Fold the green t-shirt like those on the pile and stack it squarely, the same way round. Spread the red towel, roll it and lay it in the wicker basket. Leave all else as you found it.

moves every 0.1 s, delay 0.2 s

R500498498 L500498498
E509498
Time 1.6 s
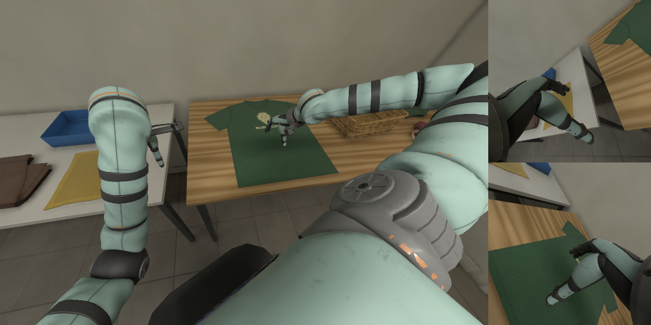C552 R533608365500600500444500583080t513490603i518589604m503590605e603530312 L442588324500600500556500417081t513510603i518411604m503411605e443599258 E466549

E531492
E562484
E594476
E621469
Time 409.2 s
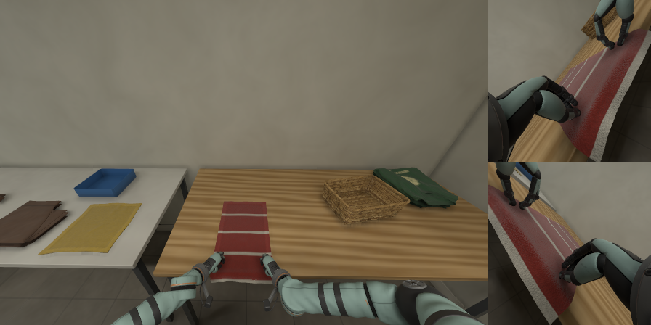C531 R521681339486591540469458585004t512530604i518548605m503547605e593609282 L477681341521591536455542421005t513470605i518452606m503452605e411626255 E500530

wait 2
Rt501494502i500501500m500501500
R501496498t501487501i500507500m500507500 L500497498t501513501i500494500m500495500
R501491497t501480500i500512500m500512500 L500492498t501520500i500489500m500489500
R500482497t501474499i500516500m500514500 L500482497t501526498i500484500m500486500
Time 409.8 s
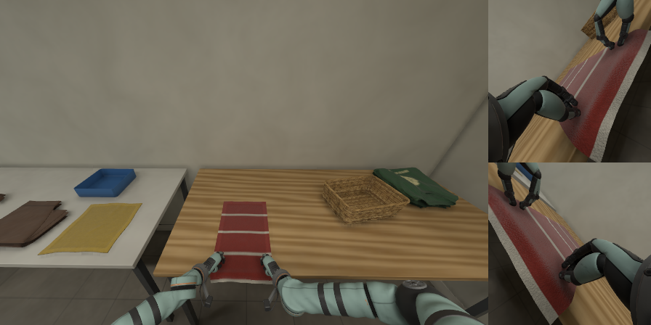C531 R521681339486591540469458585006t513530605i518548605m503548605e593609282 L477681341521591536455542421005t513470605i518452606m503452605e411626255 E500530

R500474496500500501500t500473497i500517500m500516500 L500474496500500499500t500528496i500483500m500482500
R502475496500500506500t499490499m500512500 L498475495500499494500t499512498i500487499
R504480496500500512500t499502500 L497480495499498488500t499499500
R506483495500500516500t500508501m500503500 L495482495498497484500t499492501i500497500
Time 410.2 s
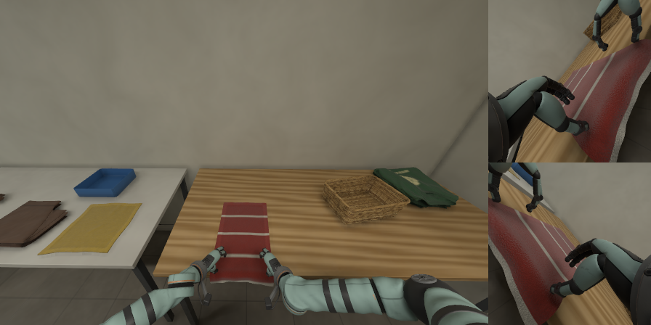C532 R522673337484590539470457585052t514501604i518567605m503566605e596605283 L477673339522591536456542421052t514499604i518434606m503434605e407624255 E500530

R508483494499501517500t500506500 L493483494498496483500
R509482493499501517500 L491481492498497483500
R510480493500500518500 L489481491498497482500
R512479492500500518500 L488480490498496482500
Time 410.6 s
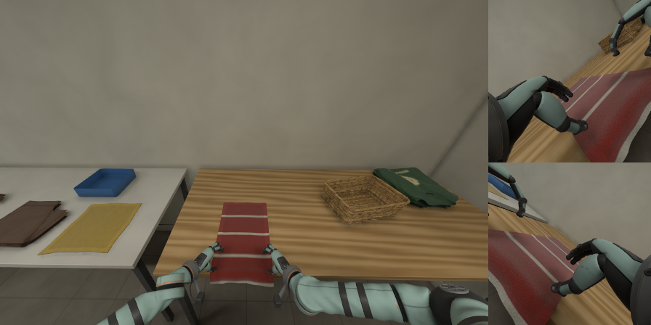C532 R524665336464585539481453586050t513507604i518570605m503570605e604604278 L475665337541584535471549418051t513493604i518429605m503430605e403624250 E500530

R512479492500501518500 L489479490498496483500
R512479492500501518500 L488479490498497483500
R513479491499500518500 L488479490498497482500
R513481492499500517500 L488480490499496482500
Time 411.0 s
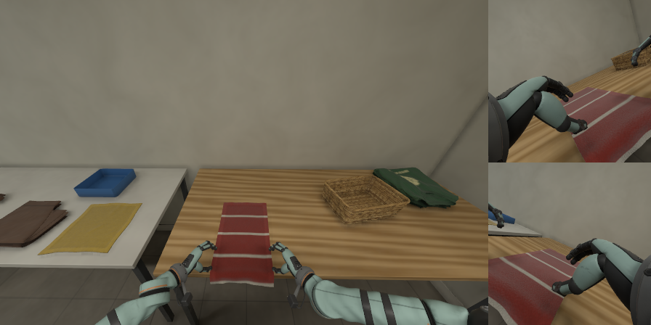C532 R528656333442572538495450587049t513508604i518570605m503570605e613603268 L470656333560572535489551415050t513492604i518429606m503430605e398623242 E500530

R511482493500501517500 L489482491499496483500
R509483494500501518500 L491484492498497483500
R509484494499501518500 L492485493497497483500
R507487496495501516500 L493487495494497485500
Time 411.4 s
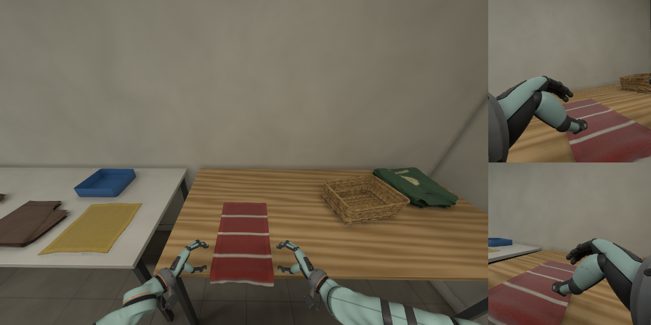C531 R533647330426555538509452587049t513508604i518570605m503570605e618602259 L466648330575554537507549413050t513492604i518429606m503430605e396622234 E500530

R505489497491501513500 L495489497491498487500
R504489498488500512500 L495490498488499489500
R504489499486500511500 L496490498486500490500
R504490499486500510500 L496490498485500490500
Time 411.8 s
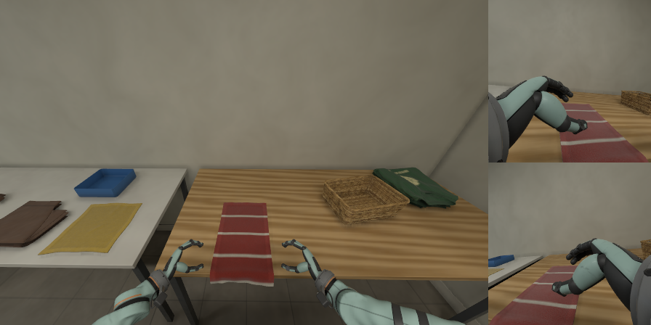C531 R536642328415541534520464591049t513508604i518570605m503570605e621601256 L463642328585541535520536409050t513492604i518429606m503430605e394621230 E500530

R503490498486500510500 L496490498485500490500
R503490497485500510500 L496490498486500490500
R504491497485500509500 L496491498486500490500
R503491498485500509500 L497491498485500490500
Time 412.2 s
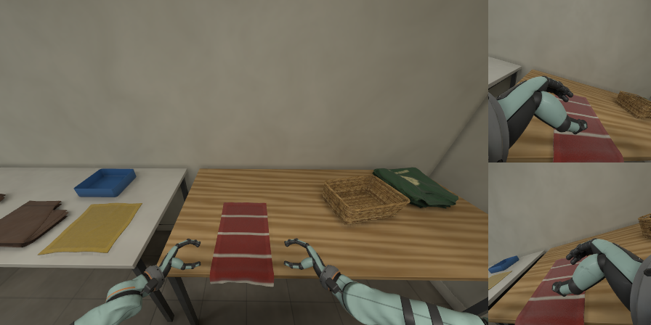C531 R537638327409533526523489597049t513508604i518570605m503570605e624595257 L462638327590534526524511403050t513492604i518429606m503430605e388616233 E500530

R503492499486500510500 L497492498485500491500
R503493499486500510500 L497492499486500491500
R503493498485500510500 L497493499486500490500
R503493498485500510500 L497494498485500490500
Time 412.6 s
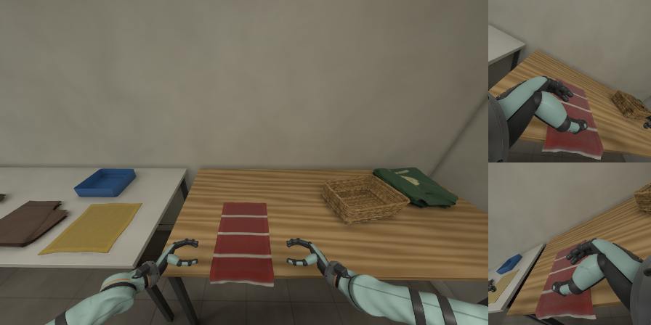C531 R539634326405525519523515596049t513508604i518570605m503570605e627589257 L460635326595525519524485404050t513492604i518429606m503430605e383609236 E500530

R502494499486500509500 L498494498485500490500
R502495499486500509500 L498495499486500490500
R502496499485500509500 L498496499486500491500
R502497499484500507500 L497496499484500493500e490470521
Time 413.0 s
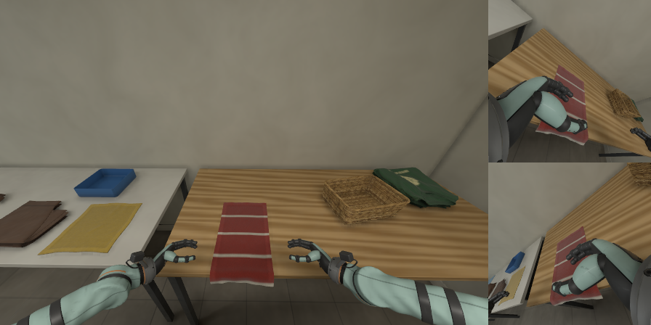C531 R540632326402514515519539590049t513508604i518570605m503570605e628585258 L459632326598514515519460410050t513492604i518429606m503430605e377601242 E500530

R502497499484501505500 L498496499483500495500e491468522
R503496499483501504500 L499496499483500496500e494466524
R503496499483501504500 L498496500483499497500e496464525
R503496499483501504500 L497496500483499497500e498474517
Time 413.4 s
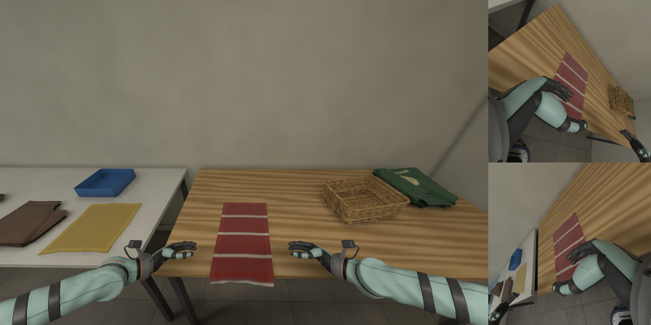C531 R540631326401507513515562577049t513508604i518570605m503570605e629580260 L459631326599507513515438423050t513492604i518429606m503430605e373588250 E500530

R502497499483500504500 L498497498483499497500e499490506
R502496499483500503500 L499496498483500496500
R502497499483500503500 L499496499483500496500
R501497499483501504500e498489507 L499497499482499496500
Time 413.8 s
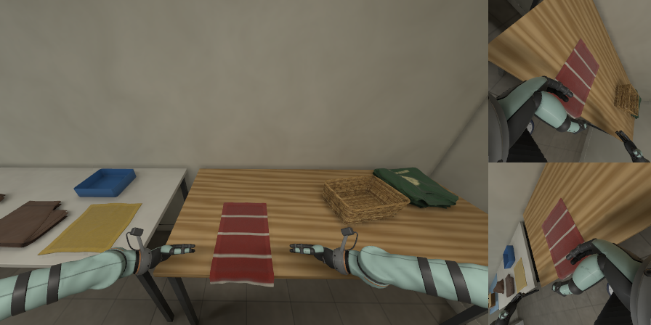C532 R541630326401504513511581557049t513508604i518570605m503570605e629571265 L457630326599505514512419443050t513492604i518429606m503430605e372578257 E500530

R501497499483501504500 L499498499482499496500
R502498499483500503500e498497504 L499498499483500496500
R501498499483500503500 L499497499484500496500
R501499499485501503500e499502502 L499498498485499497500
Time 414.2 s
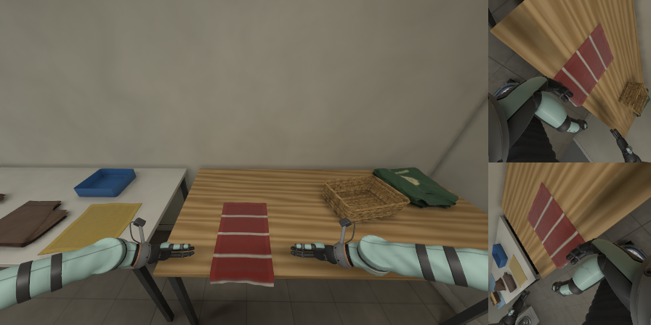C532 R542629326401502513506594534049t513508604i518570605m503570605e628565269 L457629326599502514507406467050t513492604i518429606m503430605e372577258 E500530

R501499499487501503500 L499499498487499497500
R501498499491500502500 L499499499491500498500
R500498499495500501500e500505499 L500498500495500499500
R500499499497500501500 L500498499498500500500
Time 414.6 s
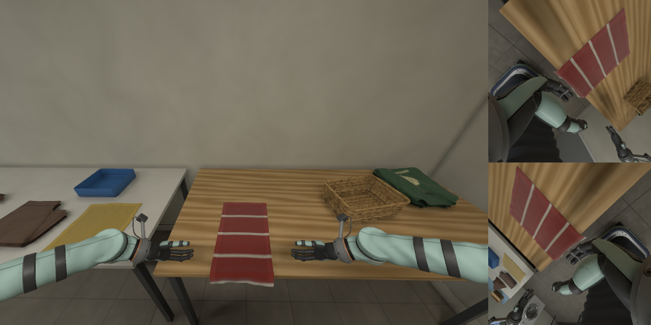C532 R543629326401501514502599512049t513508604i518570605m503570605e627565270 L456629326599500514502401488050t513492604i518429606m503430605e373576260 E500530

L500499499499500500500
L500499499
hold
hold
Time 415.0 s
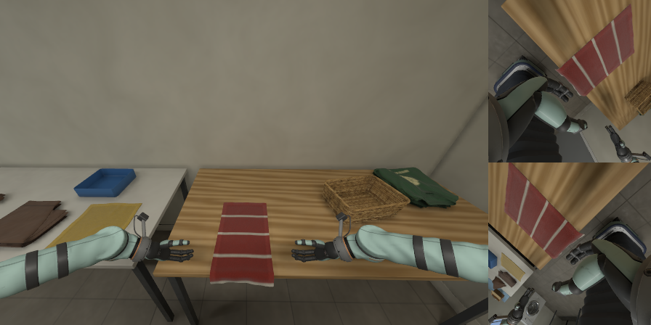C532 R543629326401500514501600508049t513508604i518570605m503570605e627567269 L456629326599500514501400492050t513492604i518429606m503430605e373576261 E500530

hold
hold
R499499499
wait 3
R500500499 L500500499
R500505499e501509499 L500505499e500507501
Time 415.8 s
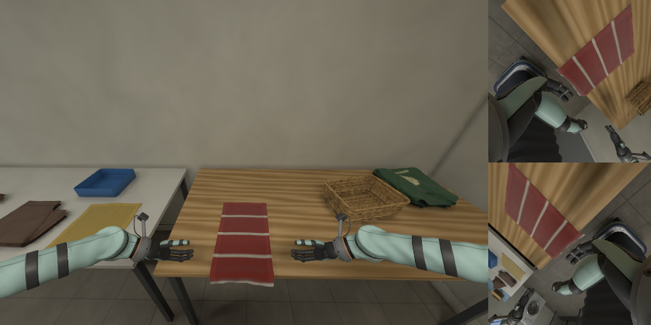C532 R542629326401500514501600508049t513508604i518570605m503570605e627567269 L456629326599500514501400491050t513492604i518429606m503430605e373576261 E500530

R500511499e502518498 L500511499e500514500
R500517499e502524498 L500517499e499521500
R501521499e502527498 L500520499e499524501
R500525499e502531499 L500526499e500527501
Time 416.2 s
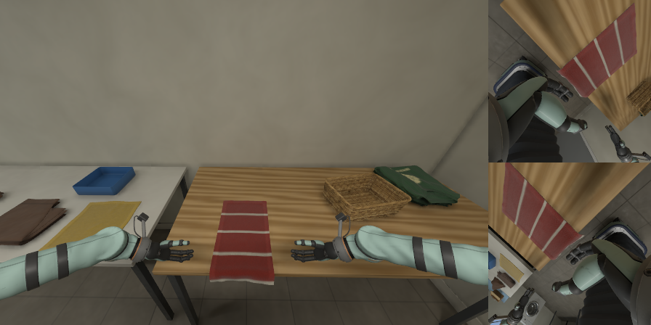C532 R542629325401500514501600508049t513508604i518570605m503570605e627567268 L456629325599500514501400491050t513492604i518429606m503430605e373576261 E500530

R500523499e501529500 L500524499500500500500e500525501
R500520499500500500500e501524500 L500520499e499522501
R500517499e502521501 L500516499e499519502
R500517499e502521501 L500516499e498519502
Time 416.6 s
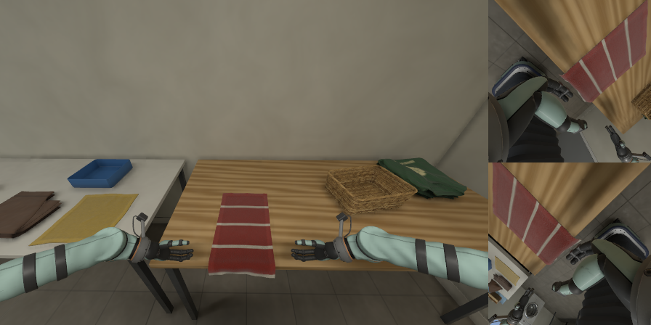C533 R543631322401500514501600508049t513508604i518570605m503570605e628570264 L456631321599500514501400492050t513492604i518429606m503430605e373577257 E500530

R500520499e502524501 L500520499e499522502
R500520499e502524501 L501521499e499522502
R500518499e502522501 L501519499e499520503
R500518499e502521502 L500517499e498519502
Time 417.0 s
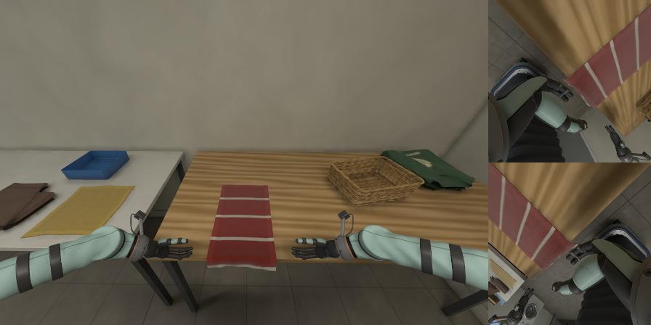C535 R543629318401500514501600508049t513508604i518570605m503570605e629569261 L456629318599500514501400492050t513492604i518429606m503430605e372575254 E500530

R500518499e502521502 L499517499e498520502
R500519499e502522502 L500519499e498520503
R500519499e502523502 L500519499e498520503
R500517499e502522501 L500517499e498520503
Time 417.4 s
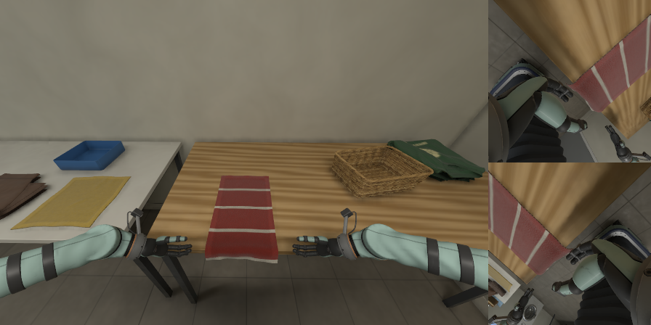C537 R543628313401500514501600508049t513508604i518570605m503570605e630568256 L456628313599500514501400492050t513492604i518429606m503430605e371574250 E500530

R500512499e503518501 L500513499e497516503
R500507499e503513500 L500507499e498511502
Re502507499
L501498498
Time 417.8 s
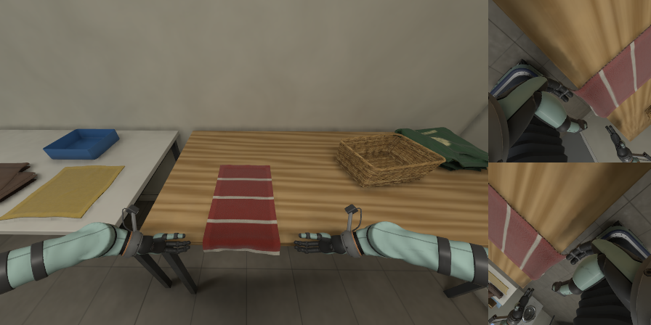C540 R543624307401500514502600508049t513508604i518570605m503570605e631566251 L456624307599500514501400492050t513492604i518429606m503430605e370570245 E500530

R500499498
hold
hold
R499502499501500500500 L500502499501500500500
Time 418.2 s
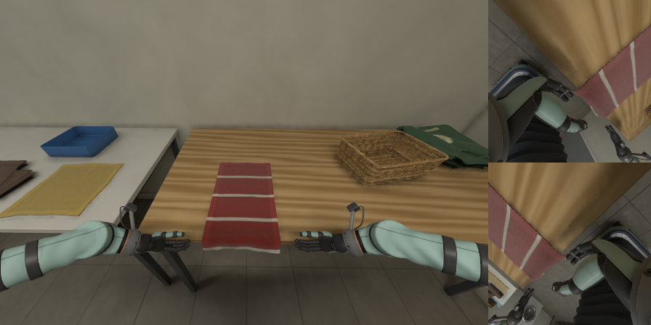C540 R543623306401500514501600508049t513508604i518570605m503570605e632566250 L456623306599500514501400491050t513492604i518429606m503430605e370570245 E500530

R499503498502500500500 L500503498502500500500
R499505496503500500500 L500505496503500500500
R498508495504500499500 L500508495504500501500
R498511495505501499500 L501511496505499501500
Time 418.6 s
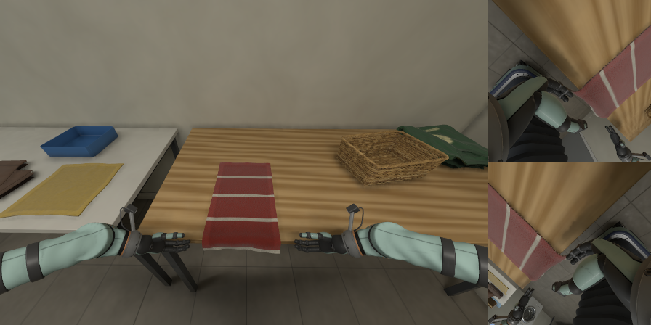C540 R542624306401500514501599510049t513508604i518570605m503570605e631567250 L456624306599500514501401490050t513492604i518429606m503430605e370571244 E500530

R498513495506501499500 L501513496506499501500
R498513496507501499500 L501513496507499501500
R497513497507501499500 L501513496507499501500
R497513498506501499500 L502513498506499501500
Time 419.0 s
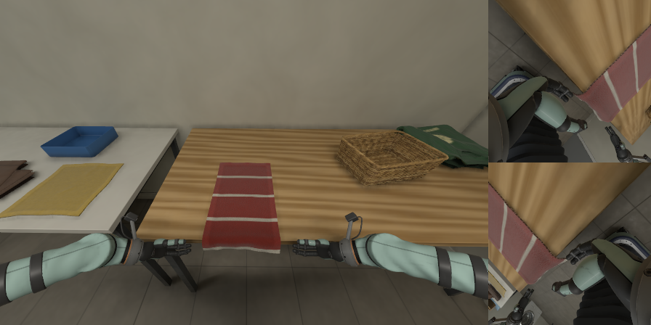C540 R541629304401500515503598519049t513508604i518570605m503570605e631570249 L457629304599500515503402481050t513492604i518429606m503430605e370574243 E500530

R497513499505500499500 L502514499505499501500
R497513500504500499500 L502513500504500501500
R498514500504501499500 L502513500504499501500
R497513500505501500500 L504513500505499501500
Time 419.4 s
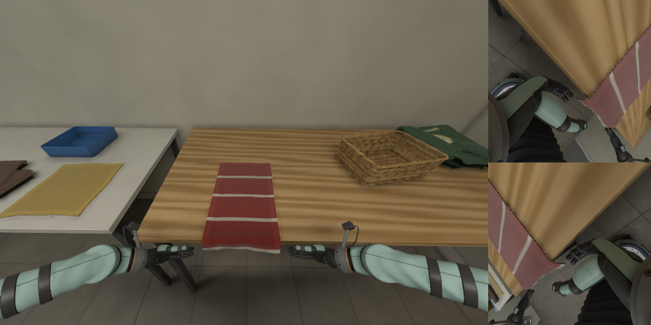C540 R540636304401500515504596527049t513508604i518570605m503570605e630575249 L458636304599500516504404473050t513492604i518429606m503430605e371579241 E500530

R496512501505501499500 L505512501505499501500
R494510503503501499500 L507510503503499501500
R491507505 L509507505
R488504505e491494525 L511504505
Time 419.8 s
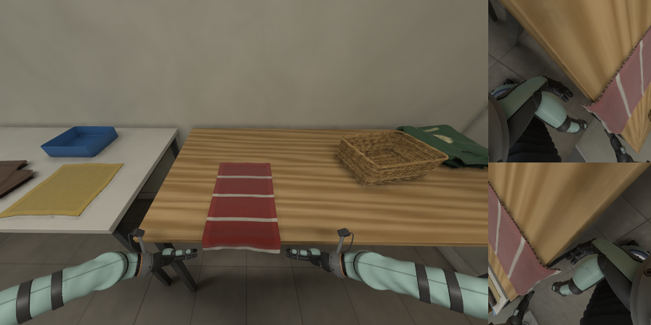C540 R538642305401500516506594534049t513508604i518570605m503570605e628580250 L459642305598500517506406467050t513492604i518429606m503430605e373585241 E500530

R486501504500500500500e487480539 L513501504
R486499503e484477541 L514499503
R487499501e485484532 L514499501
R488499500 L513499500
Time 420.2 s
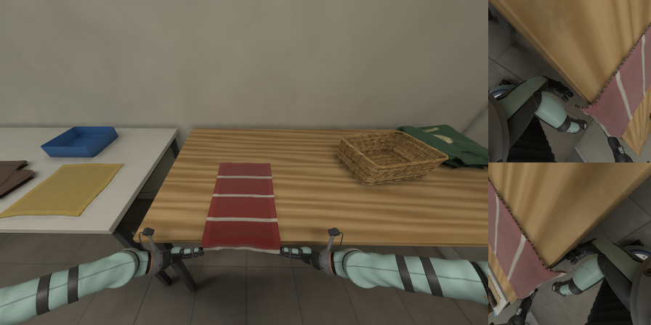C540 R533644307401499517505594534049t513508604i518570605m503570605e624577261 L465644307598500518506406466050t513492604i518429606m503430605e375587246 E500530

R490499499 L511498499
R493499499 L508498499
R496499499 L505499499
R498498499
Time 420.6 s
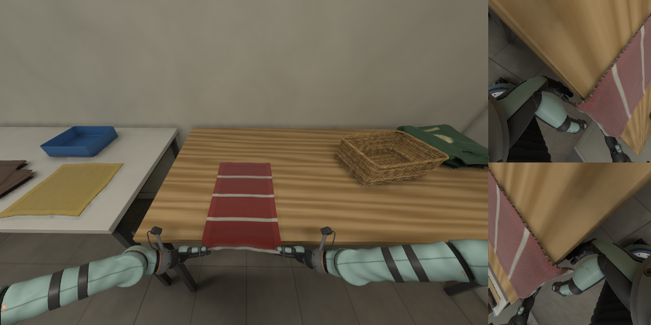C540 R528643307401500517505594534049t513508604i518570605m503570605e619572271 L470643307598500518506406466050t513492604i518429606m503430605e377589249 E500530

hold
R499499499
hold
Rt500503500i500497500m500497500 Lt500497500i500502500m500503500
R500497497t500509500i500491500m500492500 L501497498t500491500i500508500m500508500
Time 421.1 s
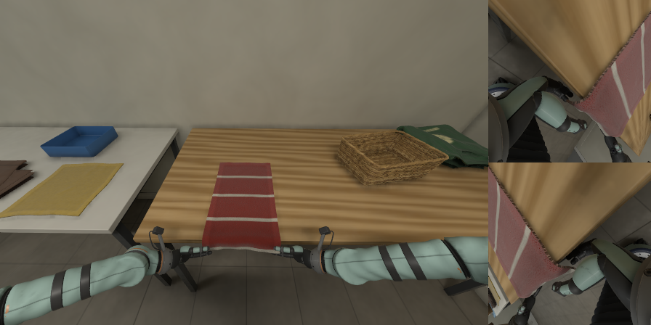C540 R527644308401500517505594534049t513508604i518570605m503570605e618572272 L471644307598500518506406466050t513492604i518429606m503430605e378590249 E500530

R500496496t500512500i500488500m500488500 L501496498t500488500i500512500m500512500
R500496496t500512500i500488500m500488500 L501496498t500489500i500512500m500512500
R500496496t500502500i500498500m500499500 L501496497500500499500t500498500i500501500m500501500
R499496496t501513497i500492498m500496498 L500495497t500491498i500507498m500503499
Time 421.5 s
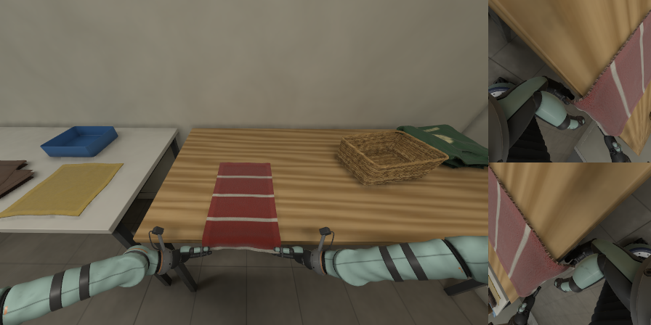C540 R527643307401500517506594534031t513517604i518561605m503561605e618571273 L471643307598500518506406466032t513483604i518438606m503439605e378590249 E500530

R499496496t500502500i500497500m500497500 L500495497t499500500i500504500m500503500
R500495496499501500500t499502500 L501495497499500500500t500497500i500504500
R500495497t500505499i500496499m500498500 L501495496m500501500
R500495497498500500500t502520493i499486495m500493497 L500495496498500500500t502484496i499510497m500505498
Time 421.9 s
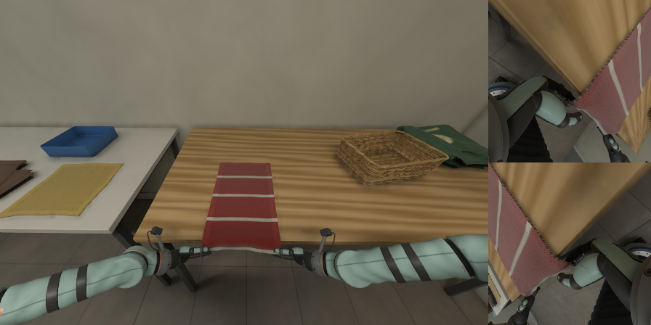C540 R527642305401500517506594533018t513525604i518554605m503556605e618570273 L471642306598500518506406467021t513478604i518445605m503444605e377589248 E500530

R500495497497499500500t500500501i500499500m500499500 L500495497t500499500i500501500m500501500
R500495497497499501500t500504499i500497500m500497500 L501495497498500499500t500496499i500503499m500502500
R500495497498500501500t499490503i501507503m500503502 L501495497497500499500t499506502i501495501m500499501
R500495498498500500500t499493502i500506502m500502501 L500494498497500499500e499491507
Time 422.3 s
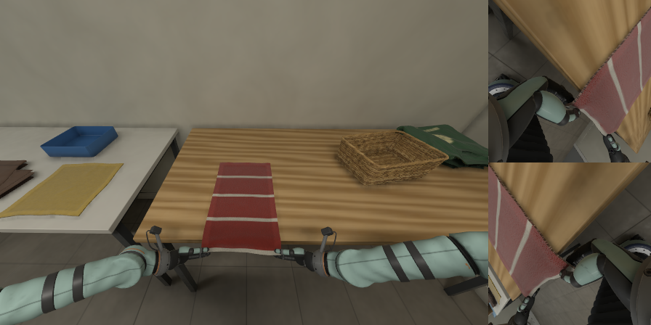C540 R527640304401500517505595530007t513531603i517549604m503552604e618567273 L471640305598500518505405469011t513472603i517449604m503446604e377588248 E500530

R500494499497500500500i500505501 L500494499497500499500i500497501e499491507
R500494499496500501500 L501495499496500500500m500499500e500495505
R499495499496500501500 L501495499496501500500
R499494499497500501500 L500494499497501499500
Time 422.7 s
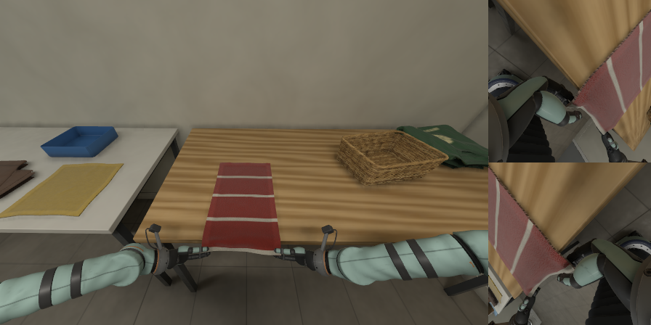C540 R527638304401500517505596526017t512525605i518555606m503554605e619566273 L471638305598499518504404474017t513476604i518446605m503446605e376585250 E500530

R500494499497500501500 L500494500497500499500
R500496499498500500500
hold
hold
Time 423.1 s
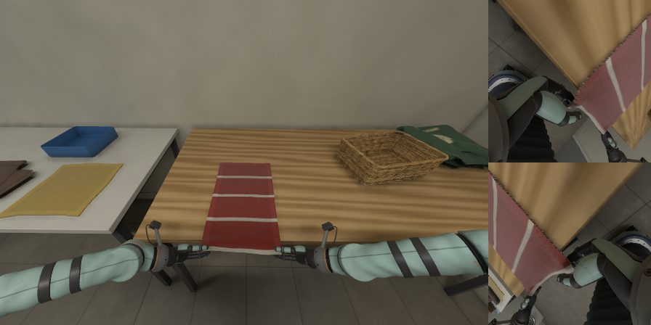C540 R527637304402500517504598521018t512524605i518555605m503554605e620565272 L471637305598499517503402479018t513476605i518446605m503445605e376583251 E500530

hold
Rt500506500i500494500m500495500 Lt500494500i500505500m500505500
hold
Rt500506500i500494500m500494500 Li500505500m500505500
Rt500506500i500494500m500494500 Lt500495500i500505500m500505500
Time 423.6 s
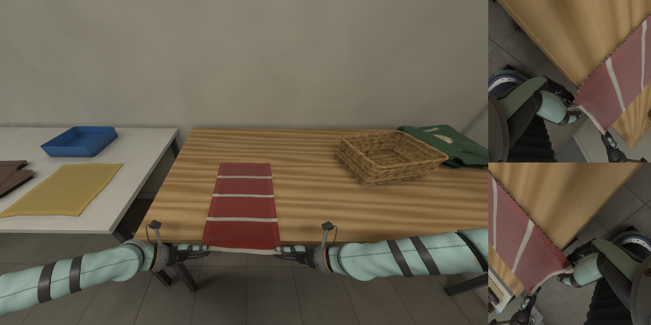C540 R527637304401500517504598521013t512527605i518552606m503552606e619564272 L471637305598499517503402479013t513473605i518448605m503448605e376583251 E500530

Rt500506500i500494500m500494500 Lt500495500i500505500m500505500
Rt500506499i500493499m500494499 Lt500495500i500506500m500505500
Rt500508499i500492498m500494499 Lt500495500i500506500m500505500
Rt500504499i500492498m500493499 Lt500493499i500508498m500506499
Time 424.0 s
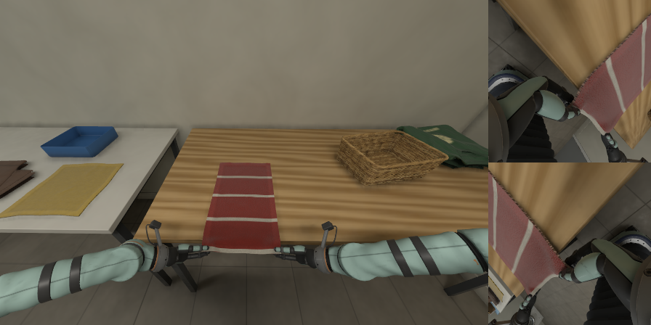C540 R527637304401500517504598521002t512531606i518547607m503546606e619564272 L471637305598499517503402479003t513468605i518453606m503453606e376583251 E500530

Rt500506499i499496499m500497499 Lt500496499i500508497m500507499
Rt502520493i498487495m501493496 Li500504499m500508499
Rt504534485i497479490m502489494 Lt502480493i498512495m501507496
Rt506542476i497472484m502486491 Lt504466485i497519490m501510493
